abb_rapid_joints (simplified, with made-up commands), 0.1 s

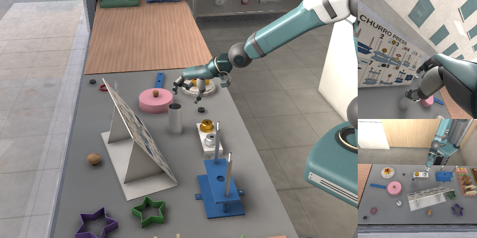R joints -26 9 120 -3 0, 558 256 241, 26 13 -96, 86 41 29, 39, tips 15 10 124, 15 84 125, 6 44 74. Torso joints 590. Base. Camera -148 1030 873, 57 -59 -57, -73 -69 -1
MoveAbsJ [-25.7,9.4,119.8,-3.3,0.0], v10, fine, tool0;
g_MoveTo 38.8;
Set_thumb [14.9,9.8,124.2];
Set_index [14.6,83.7,125.1];
Set_middle [6.3,43.5,74.1];
Set_torso [590.1];
Set_base [0.0,0.0,0.0];

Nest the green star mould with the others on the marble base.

MoveAbsJ [-25.7,9.4,119.9,-3.4,0.0], v400, fine, tool0;
g_MoveTo 38.9;
Set_thumb [14.7,9.8,124.2];
Set_index [14.7,83.8,125.1];
Set_middle [6.3,43.5,74.2];
Set_base [3.4,0.2,7.1];
